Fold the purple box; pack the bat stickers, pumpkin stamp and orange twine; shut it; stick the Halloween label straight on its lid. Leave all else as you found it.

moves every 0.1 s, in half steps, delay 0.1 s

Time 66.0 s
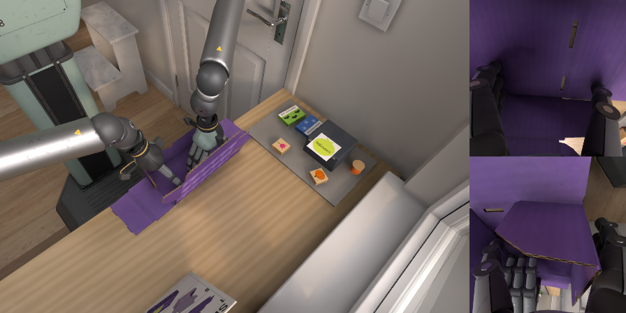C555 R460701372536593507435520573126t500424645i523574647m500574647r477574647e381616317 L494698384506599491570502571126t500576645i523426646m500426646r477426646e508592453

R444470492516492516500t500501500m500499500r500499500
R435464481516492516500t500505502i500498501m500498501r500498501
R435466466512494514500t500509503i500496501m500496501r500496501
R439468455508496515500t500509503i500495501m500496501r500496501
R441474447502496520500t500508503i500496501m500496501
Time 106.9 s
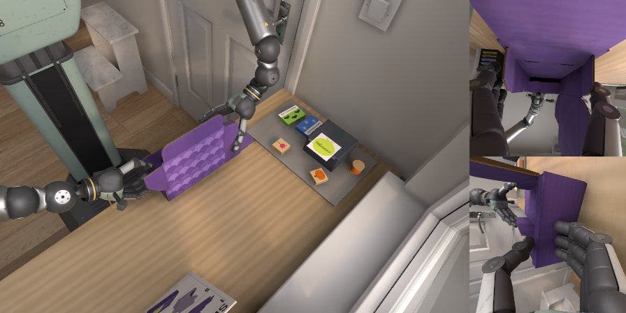C555 R447691363574543552479588456028t500472645i523518645m500518645r477517645e336616303 L502689403440560447566499425126t500573646i523426646m500426646r477427647e504592487

Rt500520494i500496499m500496499r500497499 L539472542506500494500
L522464547506504487500
Rt500521493i500495499m500495499r500496499 L498458550507506483500
L474454546513500479500
Rt500523493i500494499 L456456532520490477500
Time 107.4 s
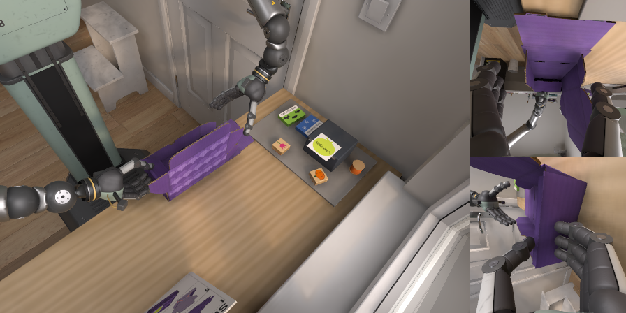C555 R447691363574544552479587456027t500473645i523518645m500518645r477516645e336615303 L509681415445568451565497424126t500576645i523426647m500426646r477427647e502585496

L455468502528472480500
Rt500524491i500493498m500494498r500495498 L461482477533456483500
L465488465533448488500
Rt500525491i500492498m500493498 L465490465535444488500
Rt500526490m500493498r500495499 L464490467536446486500
